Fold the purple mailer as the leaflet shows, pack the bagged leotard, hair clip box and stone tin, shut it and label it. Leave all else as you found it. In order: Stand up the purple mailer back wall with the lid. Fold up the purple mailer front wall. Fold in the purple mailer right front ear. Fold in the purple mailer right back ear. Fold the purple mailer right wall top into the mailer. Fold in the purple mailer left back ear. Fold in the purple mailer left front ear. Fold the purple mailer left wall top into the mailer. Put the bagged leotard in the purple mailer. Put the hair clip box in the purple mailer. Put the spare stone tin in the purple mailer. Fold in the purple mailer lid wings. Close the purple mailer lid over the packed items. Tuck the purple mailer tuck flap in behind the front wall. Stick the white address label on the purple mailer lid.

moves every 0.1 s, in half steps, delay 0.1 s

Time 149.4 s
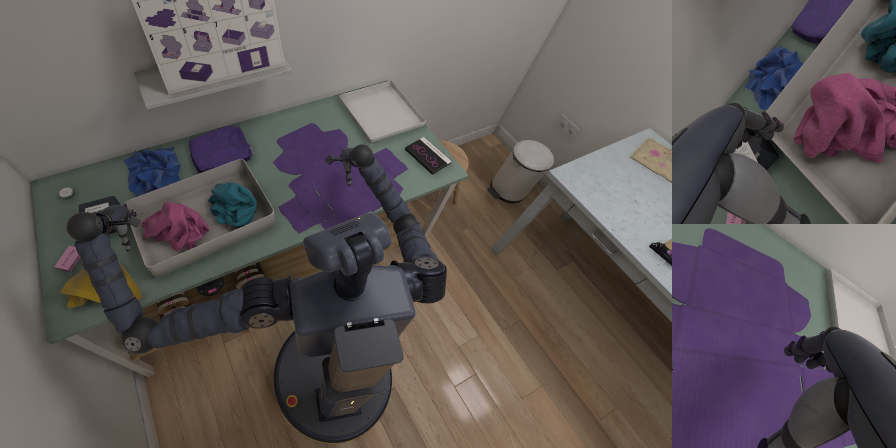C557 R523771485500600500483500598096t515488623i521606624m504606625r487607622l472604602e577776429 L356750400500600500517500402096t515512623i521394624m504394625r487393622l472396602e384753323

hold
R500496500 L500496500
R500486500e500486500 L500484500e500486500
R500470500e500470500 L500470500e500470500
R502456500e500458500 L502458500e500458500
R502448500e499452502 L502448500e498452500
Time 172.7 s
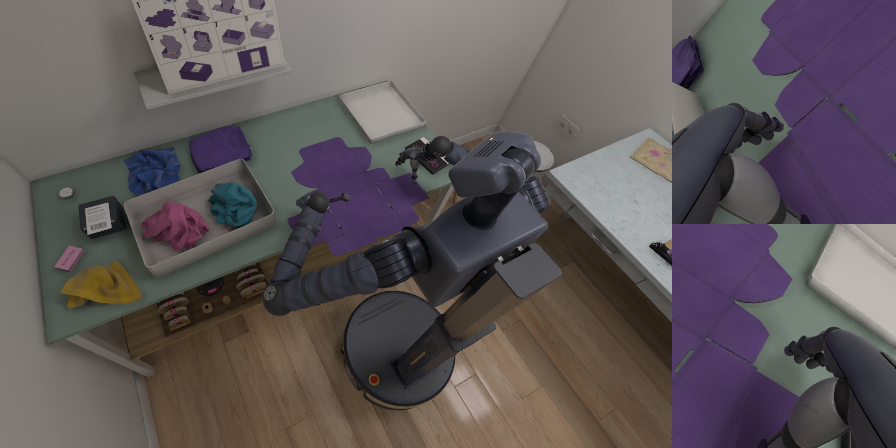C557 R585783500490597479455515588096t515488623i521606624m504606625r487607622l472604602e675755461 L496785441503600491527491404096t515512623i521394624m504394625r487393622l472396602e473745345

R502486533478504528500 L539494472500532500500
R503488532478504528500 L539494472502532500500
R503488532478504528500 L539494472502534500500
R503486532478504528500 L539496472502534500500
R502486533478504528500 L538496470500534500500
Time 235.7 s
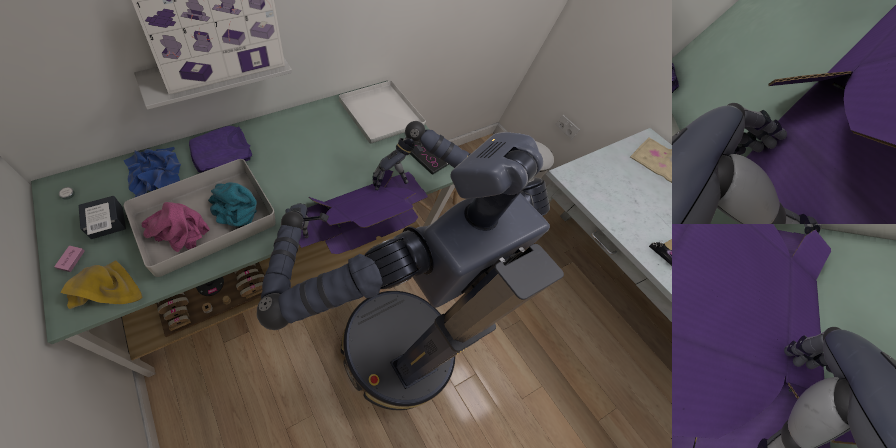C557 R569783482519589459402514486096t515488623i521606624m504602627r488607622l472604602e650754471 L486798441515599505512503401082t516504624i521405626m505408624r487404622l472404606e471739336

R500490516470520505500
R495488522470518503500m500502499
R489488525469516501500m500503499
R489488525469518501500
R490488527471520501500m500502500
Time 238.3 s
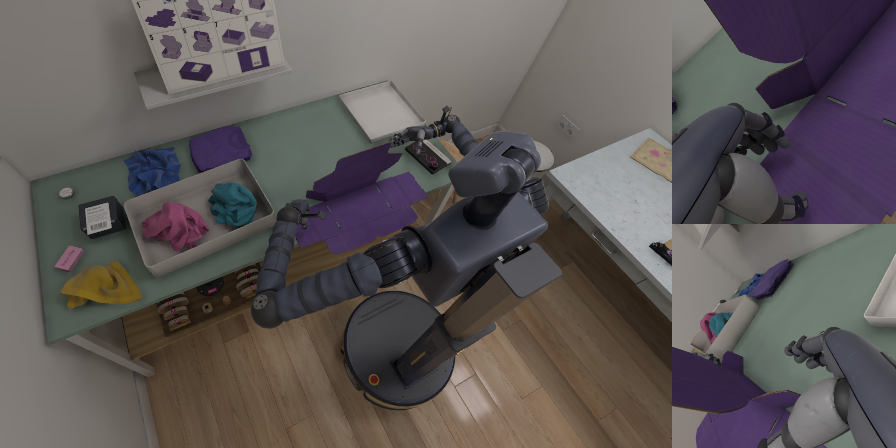C557 R586769514443518420421514560096t515488623i521606624m504606625r488607622l472604602e666759462 L489789439516599503494504400052t515482625i520417626m504413625r488408622l472407607e468733335

R568508414490520511500 L565488487499536504500t500509499i500498499m500501500r500505500l500504501
R559514410492522510500 L560492500501534504500t500511499i500494499m500495500r500497500l500497499
R549518404494522510500 L553498516501534504500t500508500i500493500m500494500r500495500
R542520400496520509500 L549502525503536503500t500510500i500491500m500491500r500491500l500494498
R540524398496520509500 L546504530503536505500t500503500i500498500m500497500r500497500l500498499
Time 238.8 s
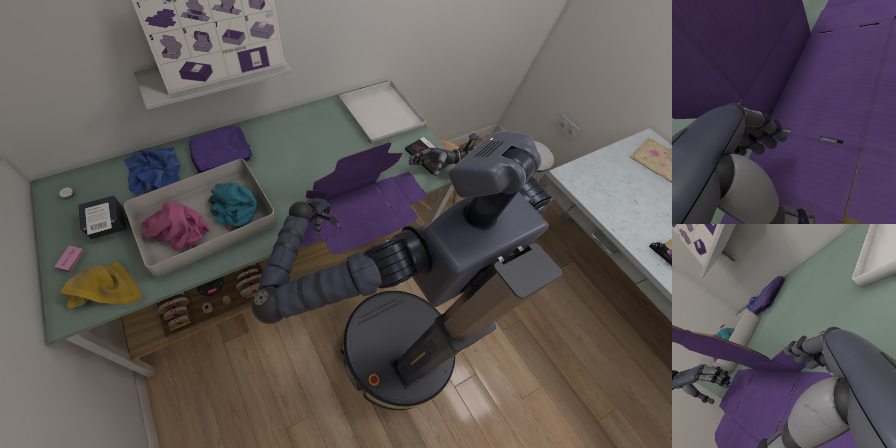C557 R602772490426508433434511574096t515488623i521606624m504606625r488607622l472604602e688765429 L505787439512599499462504408083t515502625i521404626m504404626r487404622l472404607e469738343

R540524398496522509500 L546504530503534505500t500504500i500497500m500496500r500496500l500496498
R540526400496522509500 L548502530503534505500t500504500i500495500m500495500r500495500l500495497
R535534403496518509500 L548502530503534505500i500496500
R529546407496516507500 L549502532503534505500t500503499i500497499m500497499r500497499l500495497
R524556412496516507500 L547502532503534503500
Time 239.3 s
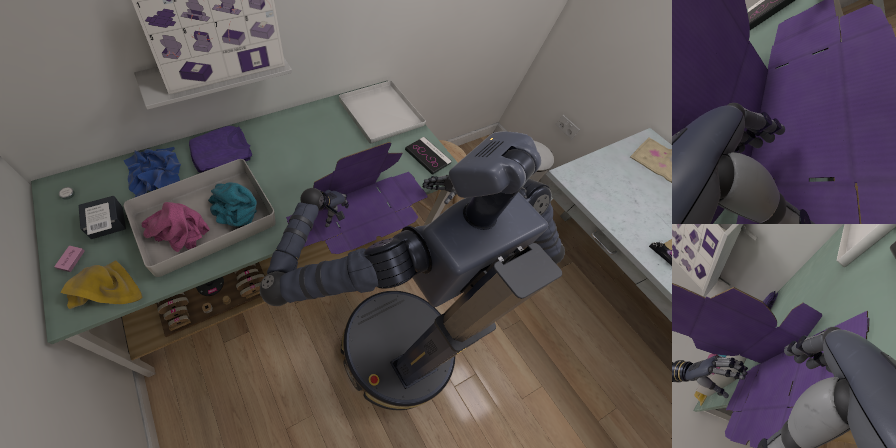C557 R611779464414500449449509586096t515488623i521606624m504606625r488607622l472604602e691764391 L518787447506600499434503425095t515508624i521398625m504398626r487397622l473402605e472746359

R520558419496514507500 L548502530503534503500t500503499i500497499m500497500r500497500l499495497
R511538450 L548504530503534505500
R502514483499500502500 L544504531503534505500t500502499i500495498m500498500r500498500l499495497
L528518541503528503500m500499500
L511534547500518502500t500501500l499496498
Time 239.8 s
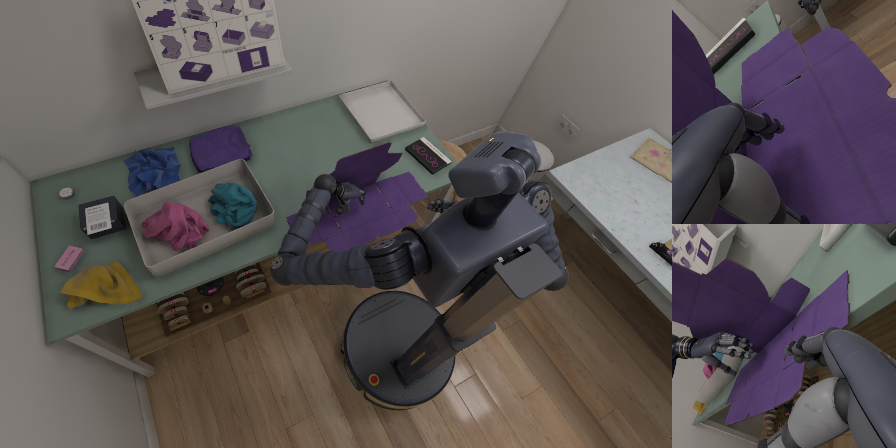C557 R615788451410495456456509589096t515488623i521606624m504606625r488607622l472604602e687763378 L530788456502600500413502450096t515511623i521397625m504394625r487394622l473399604e478749376

R500500500 L497542538500508502500
L491544525500502502500
L493542514501500504500
L497536507499500504500
L498528500
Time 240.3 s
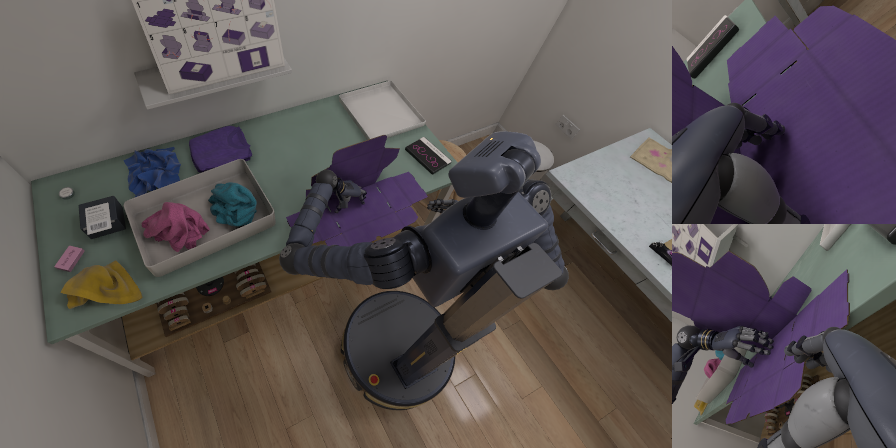C557 R615788451410495456456509589096t515488623i521606624m504606625r488607622l472604602e687763379 L529798464500600501410501456096t515512623i521398626m506395624r487393621l472396602e482752381

hold
L496526499i501494498m498498502
hold
Li501494498m497498502
Li500497499m497497502
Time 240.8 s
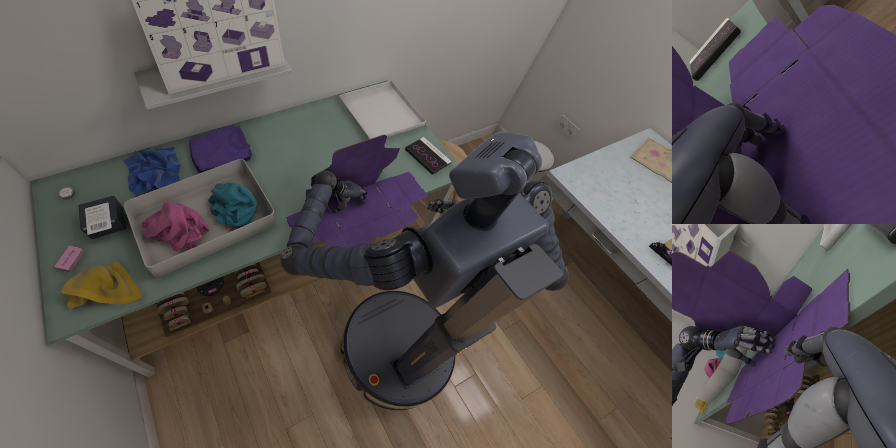C557 R615788450410495456455509589096t515488623i521606624m504606625r488607622l472604602e687763379 L529798464501600502410502456096t515513623i522394624m506395624r487393621l472396602e482752381

R501500506 Li499500500m496497502
Re509496502
R501500506
L498526500i500501500m495497502
Lm495496502
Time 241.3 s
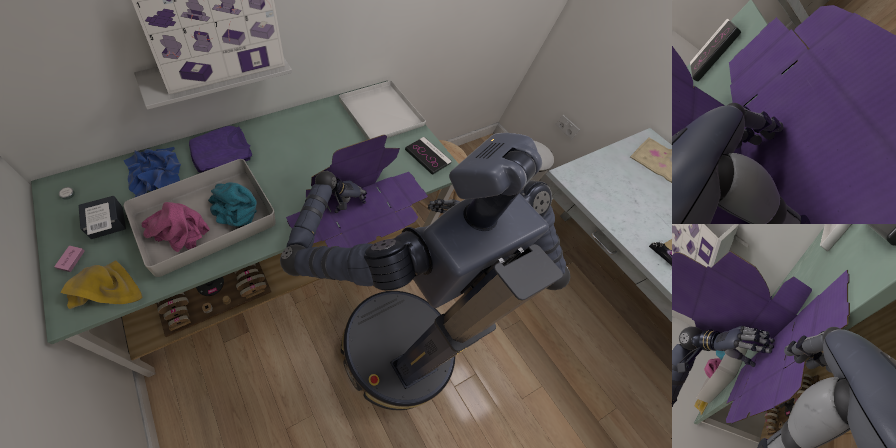C557 R615788451410495456456509589096t515488623i521606624m504606625r488607622l472604602e688763379 L529798464502600502410503456096t515512623i521394624m505395625r487393621l472396602e482752381

hold
R499504504 Lt500499500
R501516506500504500500e484508493 Lm495495501
R503536505500508500500e459520485
R500556502500510502500e436532480 Lm494494501
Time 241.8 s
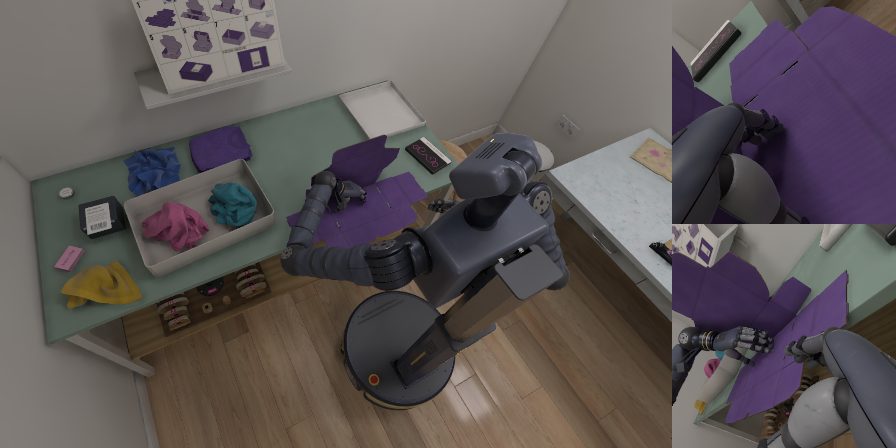C557 R616791451409495458458509590096t515488623i521606624m504606625r488607622l472604602e684765377 L529798464502600503410503456096t515513623i521395624m505395626r487393621l472396602e482752381

R492570494501510504500e417538480
R484572485497510505500e411536480
R477562481495508505500e418528484 Lm494494500
R478544485495504505500e438518492 Lt501499500
R486524493e467508498
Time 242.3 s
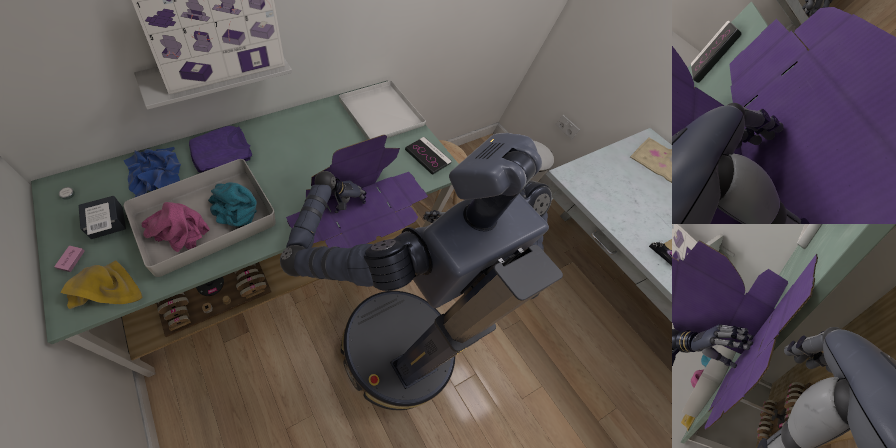C557 R612806447407490466465508593096t515488623i521606624m504606625r488607622l472604602e663773373 L529798464502600503410503456096t515512623i521395624m504393626r487393621l472396602e482752381

hold
R499502502 Lt501499500
Lt501498500
Lt501497501m497500501
Lt501497501m498501501
R485502497e505496495 Lt501496501m498502501
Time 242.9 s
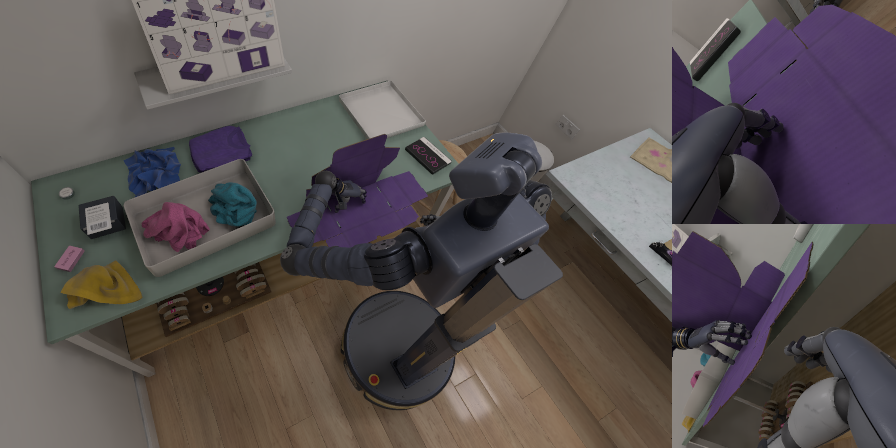C557 R611808446407490466465508593096t515488623i521606624m504606625r488607622l472604602e661773373 L529798464501600502410502456096t515512622i521394624m502389625r487393621l472396602e482752381

R450500481e512488483 Lm499503501
R422498467e517482477 Lm499504502
R412498459e520482481 Lm499505502
R410498459e520486489 Lm500506502
R411498461e519492495 Lm500507502
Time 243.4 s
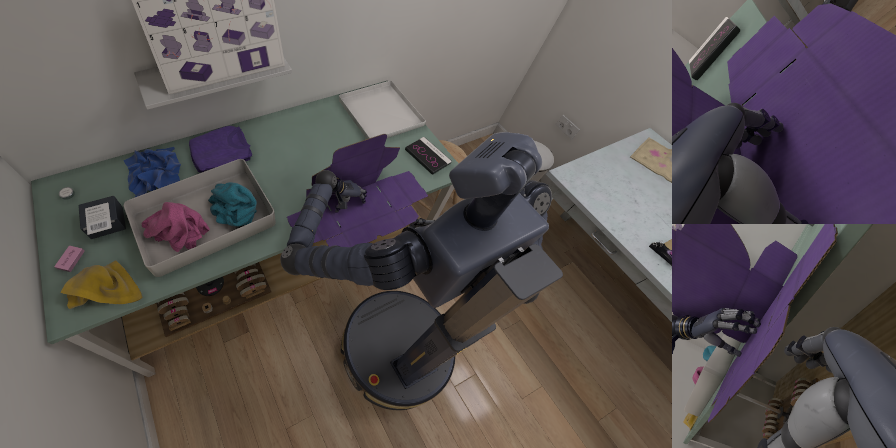C557 R595808438407490465465508593096t515488623i521606624m504606625r488607622l472604602e666769369 L529798465501600502410502456096t515511623i521394624m502389624r487393621l472396602e482752381

R427492468502498500500e524496507 Lm500508503
R464474486508492500500e540496521 Lm500509503
R497464505515486501500e553498541 Lm501510503
R510470518519480502500e551504560
R510476524523476503500 Lm501511503
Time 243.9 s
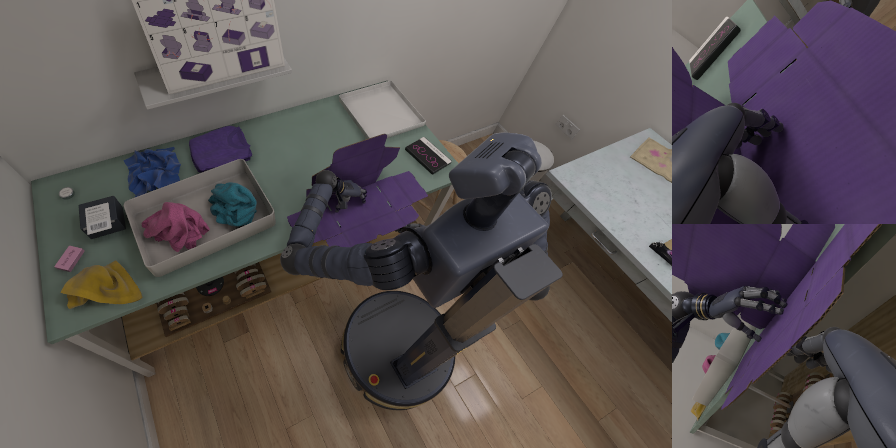C557 R584801433411493456456499590096t515488623i519605624m504606625r488607622l472604602e677769377 L529798465501600502410502456096t516511622i521394624m503389624r487393621l472396602e482752381

R507476529527476500500 Lm501512504
R503470530528480497500 Lm501513504
R498464533530482495500
R491458531528488489500i504504499 Lm501514503
R481452523524496478500i505504499 Lm501515503
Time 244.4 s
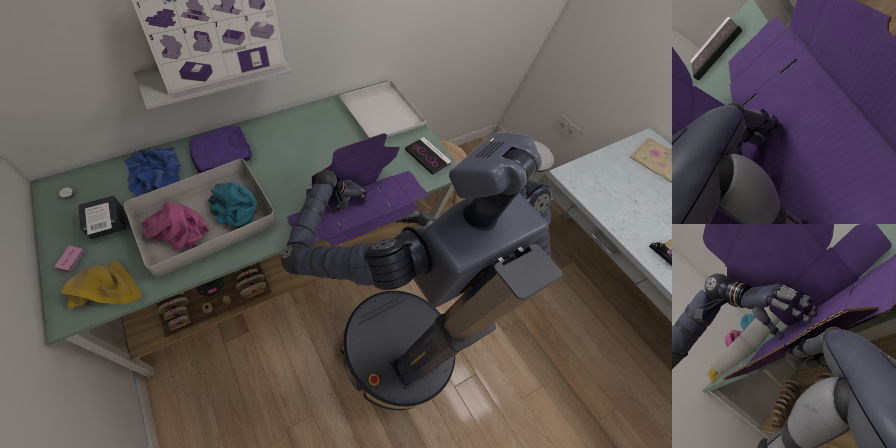C557 R585795439420508441440483578096t515488623i519604625m502605626r488607622l472604602e683770392 L529798465501600502411502455096t516512622i521394624m503390625r487393621l472396602e482752381

R473448515518502471500 Lm502515503
R468446512517506469500i501500500m503504499 Lm502515503
R468452514515506470500t500502501i499498501m502502499r500498500l500499501 Lm503516503
R466466514512508471500t500507502i499496502m501499500
R462480515507508470500t500513503i499493502m500497500r500497500l500498501 Lm503517503
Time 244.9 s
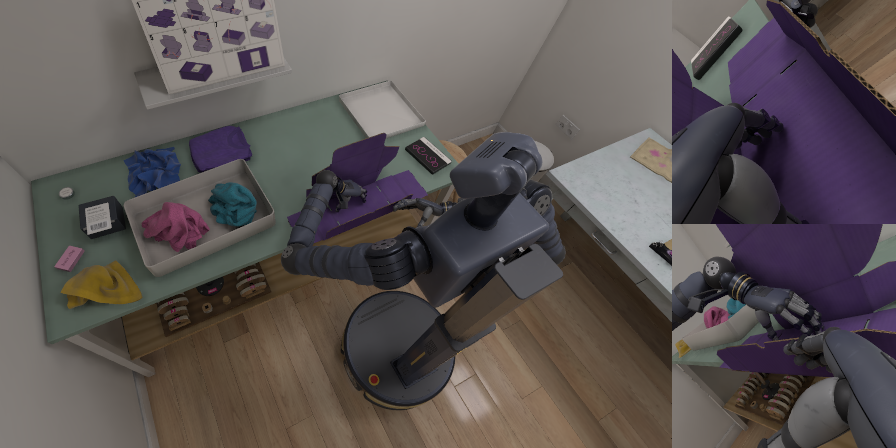C557 R578784443425538446438488578096t515489623i522606624m504603626r487605622l472604603e695763408 L530798465501600503411502455096t516511622i521394624m503391625r487393621l472396602e482752381

R458488514505510470500t500521504i499488503m500494500 Lt499497500m503517503
R457492516505512468500t500498499i500499500m500502499r500498500l500498501 Lm503518503
R457494518504512466500m500502499l500498501 Lt499497501
R459496520504512466500t500491498i500503499m500501500r500499499l500500501 Lm503519503
R465502518506510472500t500503501i500498501m500497500l500499501 Lm503519503
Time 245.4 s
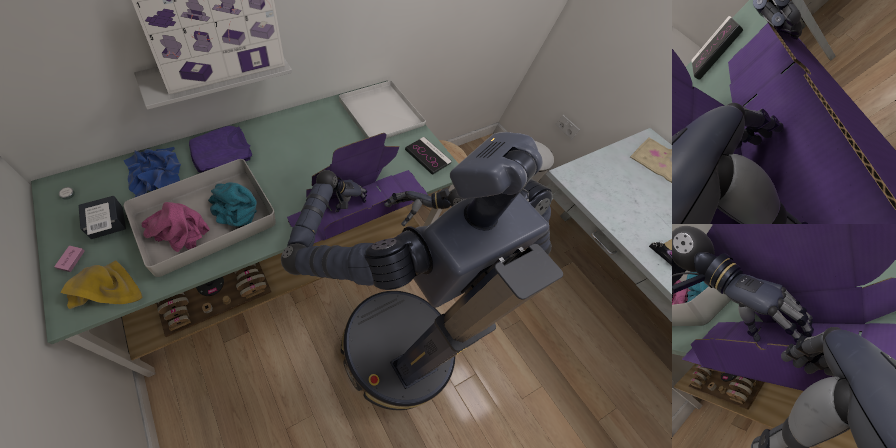C557 R569781446434561456445501583090t515495625i521600626m504600625r487599622l472600605e679774410 L530798465501600503411502455096t516511622i521394624m503391625r487393621l472396602e482752381

R469504516507508478500t500513502i500493501m500495500r500497499l500497501 Lm503519503
R471506515509508479500t501524502i499488502m500493500 Lm503520503
R471508515509508477500t501521501i499490501m500494500r500498500l500498501
R470510513509506477500t501521498i500489500m500493500 Lt499496501m504520503
R471512515509506477500t500511498r500498500l500498501
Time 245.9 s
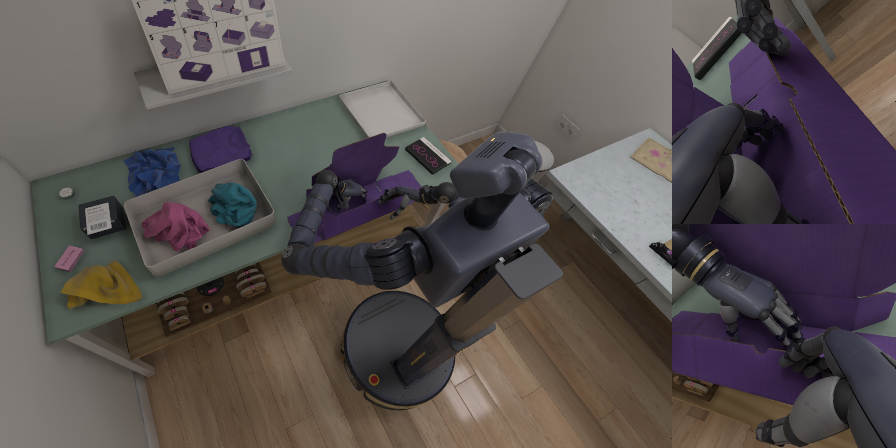C557 R562782451445577467453505588056t516518627i520587628m504592625r487593622l472594607e663781413 L530798465501600503411503455096t516512623i521394624m503392625r487393621l472396602e483752381

R471516517515502476500t501514495i500488497m500491499 Lt498496500m504521502
R475518516517498475500t499479499i500506498m500499500r500496500l500497501
R484516512510498483500t499474500i500512499m500504500r500501500l501500500
R493512506504498493500t499487500i500501500m500495500r500491500l501490501 Lt499496501
R497516503503498493500t500493499i500502500m500501500r500501500l500498501
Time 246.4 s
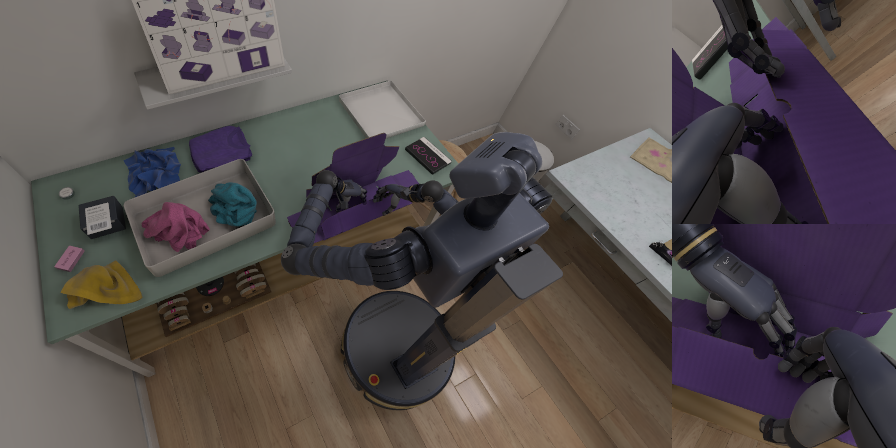C557 R557784454458588479456501590063t515509625i521587626m504587625r488584622l473588609e653782417 L530798465501600503411502455096t515510622i521394624m505395625r487393621l472396602e482752381

R496524501504498489500t500496500i500502500m500502500r500504500l500502500 Lm502518503
R494526501505498486500m500505500r499508500l500506499
R495528503505498486500t500498500i500501500
R495534505505498485500r499507500 Lm501517503
R497536505503500485500m500503501r498508500
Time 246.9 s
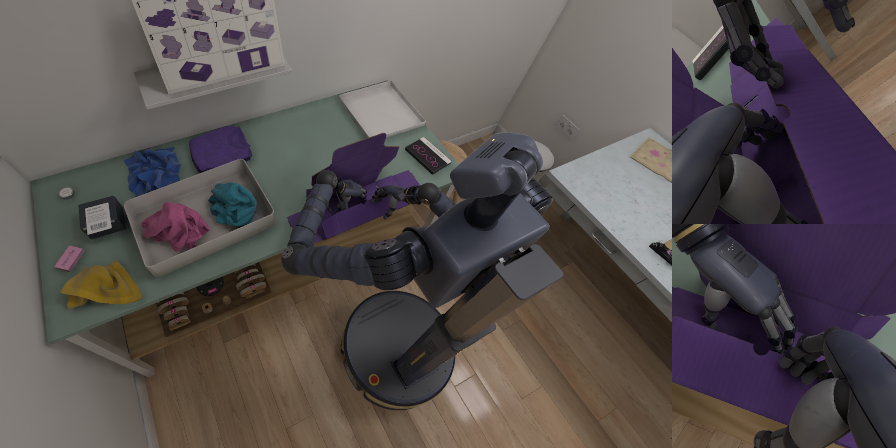C557 R557787455465593485456498590067t515505625i521588626m504586625r488584621l473590609e651782418 L530798465501600503411503455096t515510623i521394624m505395625r487393621l472396602e483752381

R499532504m499504501r498509500 Lt500497501
Rm499505502r497510500 Lt501497501m502516502
Rm498506502r497511500
R499528506492498494500r496512500
Rm498506502r496513500 Lm502515502
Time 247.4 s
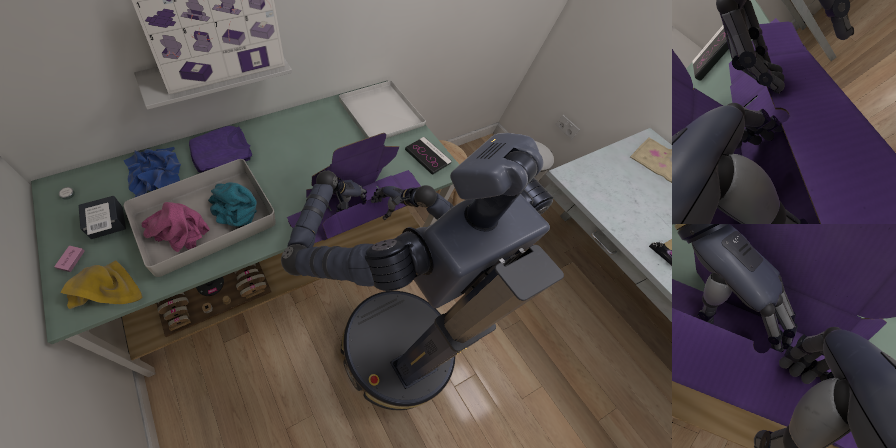C557 R556788455469594489456496589067t515505624i521588626m505586625r488584621l473591609e650782418 L530798465501600503411503455096t514509623i521394624m504395626r487393621l472396602e483752381

Rm498507502 Lt502498500
R501528506r496514500 Lm503515502
Rr496515500 Lt503499500
Rm498507501r496515500 Lm503514502
Rm498507501r496516500
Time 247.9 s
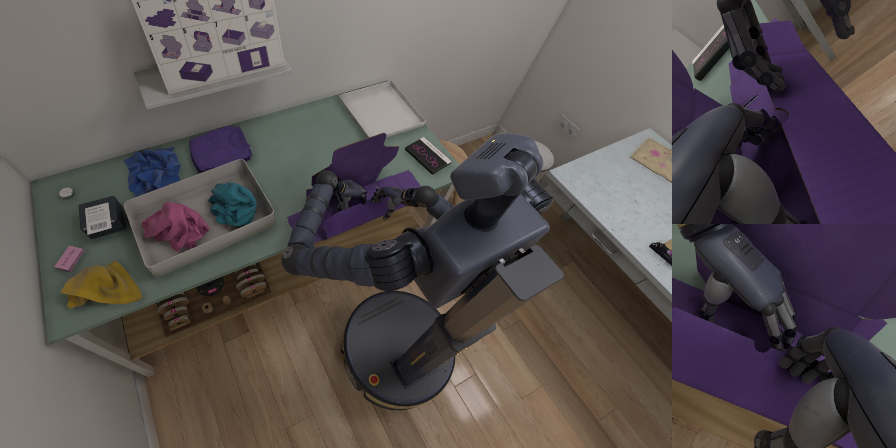C557 R557788455469594489455496589068t515505624i521588626m504587625r488586621l473591609e651782418 L530798465501600503411503455096t515509623i521394624m504395626r487393621l472396602e483752381

R500528508
Rm498507501r496517500
Lt503499501m503513502
Rr496517500
Rr496517499
Rr496518499 Lt503499500
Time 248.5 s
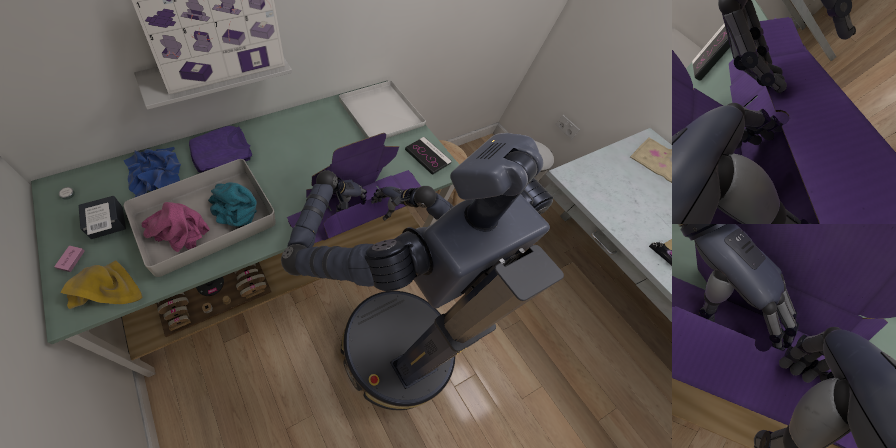C557 R557788455469594488455497589068t515505624i521588626m504589626r488587622l473591609e650782418 L530798465501600503411502455096t516509623i521394624m504395626r487393621l472396602e483752381

Lm503512502
hold
Rr496518499
Rm498505500r496519499
hold
Lm503512501
Rr495520498
Rm499504500 Lm503511502
hold
Rr495520498
Rm500503500r495520498 Lm501507502
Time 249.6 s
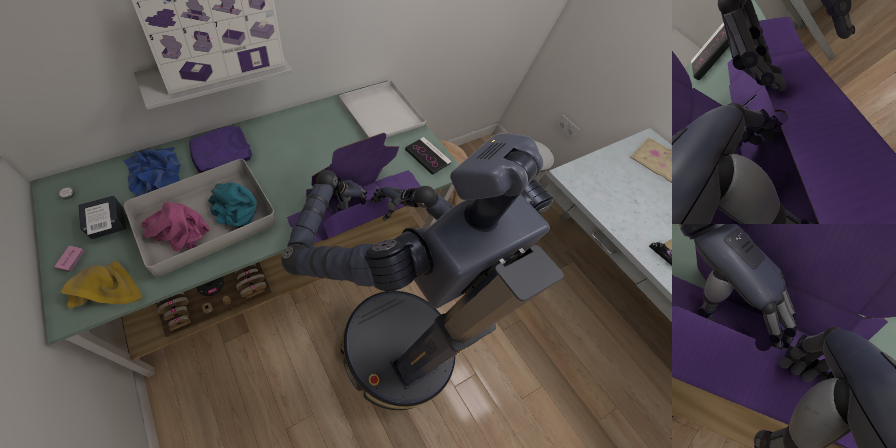C557 R557788454470595488455497589069t515505624i521588626m503590625r488588621l473591609e650782418 L530798465501600503411502455096t516509623i521394624m506397625r487393621l472396602e482752381

Lm501506502
Rm500502500 Lm500505502
Rr495521498 Lm500504502
Lm500503502
Rm500501501
Lm500502502
Rr494521498 Lm500501502
R500522510491498498500m500501500
R502506510486492503500m501500500r494522498 Lm499500502
R504490509482486510500
R513482503480480513500m500499500 Lm500499502
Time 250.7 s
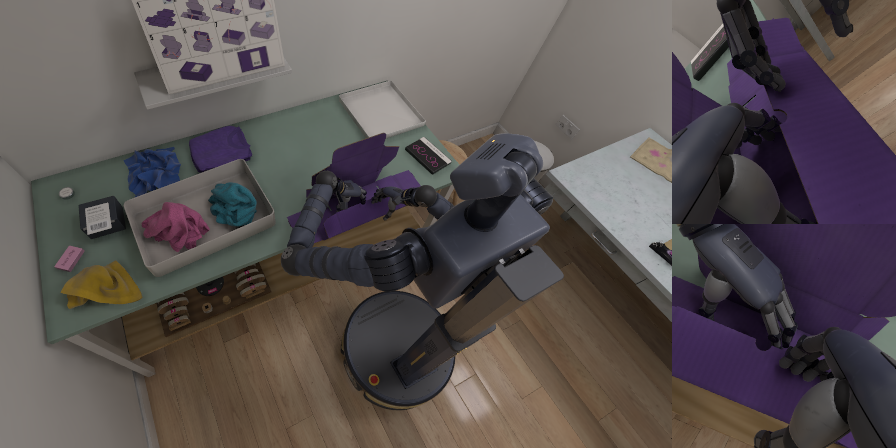C557 R557787454468593484453499588069t515505624i521588626m504590626r485592622l473591609e652782420 L529798465501600503411502455096t516508623i521394624m504396625r487393621l472396602e482752381

R520484491480474513500t500501500i500499500m500498500r500509498l500499500
R527488483480472513500t500505500m500499500r503493500 Lm499498502
R530492481480472513500t500512500i500496500m500497500r504485500l500498500
R536494479480472513500t501521498i500491499m500495499 Lt500501500m499497502
R543496482481474515500t501523497i500488499m500492499l499502499 Lt500501500m499496501
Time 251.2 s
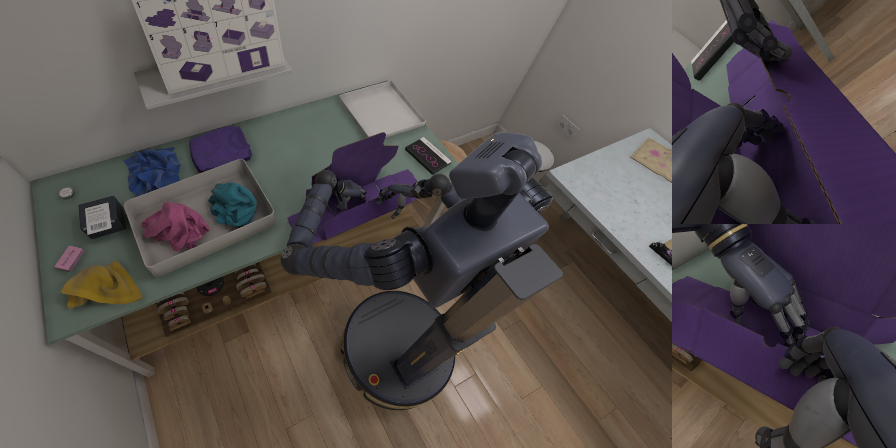C557 R564782450463585462434505575057t515514624i521585626m504587626r487589622l474585610e665778424 L529798465501600503410502456096t517507623i521394624m505396626r487393621l472396602e482752381

R551500482481478517500t499491500i500502500m500499500r500498500l499504499 Lt499501500
R557508482481484517500m500502500 Lm499496501
R559524488483496514500t499483501l499504499 Lm498495501
R555540497484506512500l499503499
R552550502484510512500 Lm498494500
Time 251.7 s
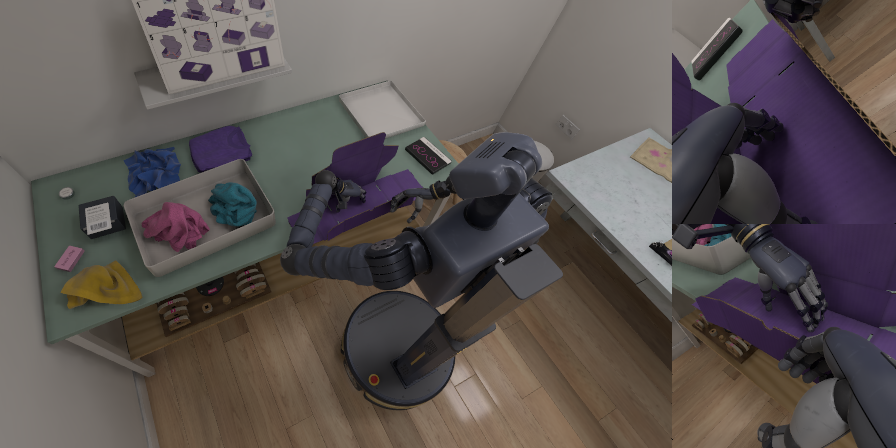C557 R578784444457572445424505565060t515509624i521585626m504585625r487586621l473589609e686770416 L529798465501600503411502455096t517507623i521394624m504396626r487393621l472396602e482752381

R548548503486510511500 Lt499501499
R530530503491506506500 Lm499494500
R509512504 Lt499501500m499493500
hold
hold
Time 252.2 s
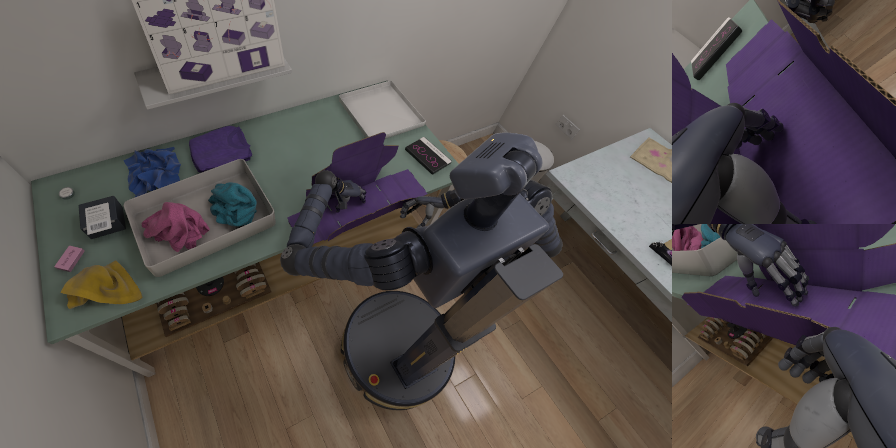C557 R586791444450564442428505569061t515508624i521585626m504585625r487586621l473588609e693765409 L529798464501600502411502455096t516507623i521394624m504395626r487393621l472396602e482752381

Lm498493500
Lt498501499
R497502503 Lm498492499
R496502501
hold
Lm499493500
